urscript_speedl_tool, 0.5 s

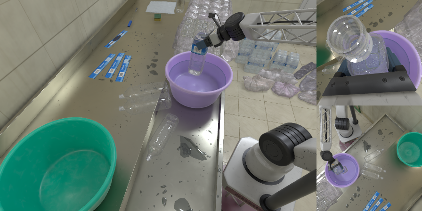R 227 522 884, -70 62 36, 52 8 85, 73. Camera 814, -1 76 65, 100 1 0

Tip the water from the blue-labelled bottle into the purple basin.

speedl(in_tool([0.030, -0.070, -0.037, 0.43, 0.01, 0.55]), a=5)
rq_move(68)
